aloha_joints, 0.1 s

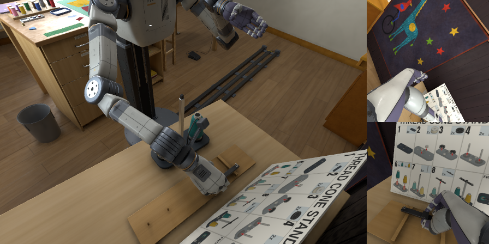R joints 49 37 -29 55 70 -53 15, 738 -347 35, 11 54 -83, 98 -20 0, 7, tips 15 31 125, 16 62 126, 7 43 75, -10 40 66, -21 39 60. L joints 46 20 -40 134 2 -86 140, 544 23 348, 62 -78 -2, -76 -61 22, 96, tips 15 12 123, 21 -106 124, 4 -106 125, -13 -107 122, -28 -104 102. Torso joints 660. Base. Camera 837 -660 601, -44 53 -73, 76 65 2
[0.810, 0.344, -0.699, 2.340, 0.038, -1.492, 2.438, 1.00, 0.015, 0.012, 0.123, 0.021, -0.106, 0.124, 0.004, -0.106, 0.125, -0.013, -0.107, 0.122, -0.028, -0.104, 0.102, 0.860, 0.646, -0.504, 0.969, 1.220, -0.922, 0.256, 0.07, 0.015, 0.031, 0.125, 0.016, 0.062, 0.126, 0.007, 0.043, 0.075, -0.010, 0.040, 0.066, -0.021, 0.039, 0.060, 0.660, 0.000, 0.000, 0.000]

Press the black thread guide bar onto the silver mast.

[0.810, 0.344, -0.700, 2.339, 0.038, -1.492, 2.438, 1.00, 0.015, 0.012, 0.123, 0.021, -0.106, 0.124, 0.004, -0.106, 0.125, -0.013, -0.107, 0.122, -0.028, -0.104, 0.102, 0.860, 0.646, -0.504, 0.968, 1.220, -0.922, 0.256, 0.00, 0.016, 0.038, 0.123, 0.017, 0.055, 0.124, 0.007, 0.043, 0.074, -0.010, 0.040, 0.067, -0.021, 0.039, 0.059, 0.660, 0.000, 0.000, 0.000]
